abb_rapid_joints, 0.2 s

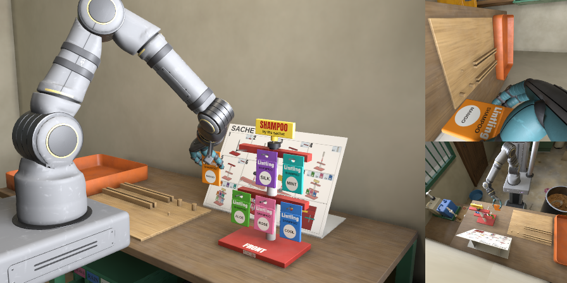R joints 2 20 -33 121 -102 -66 -8, 468 -76 216, 67 0 -74, 1 100 1, 51, tips 13 7 105, 18 73 105, 4 69 105. Torso joints 591. Base. Camera -361 -738 481, 77 61 -19, 62 -78 1
MoveAbsJ [2.1,20.3,-32.7,120.6,-102.2,-66.5,-8.0], vmax, fine, tool0;
g_MoveTo 51.2;
Set_thumb [13.1,7.2,104.7];
Set_index [18.2,73.4,105.3];
Set_middle [3.5,68.7,105.3];
Set_torso [590.6];
Set_base [0.0,0.0,0.0];

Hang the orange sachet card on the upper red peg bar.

MoveAbsJ [7.4,24.8,-35.1,111.1,-106.5,-74.2,-4.4], vmax, fine, tool0;
g_MoveTo 36.5;
Set_thumb [14.2,16.1,104.5];
Set_index [17.6,66.2,105.3];
Set_middle [3.8,68.0,105.3];
Set_base [0.0,-0.1,0.0];
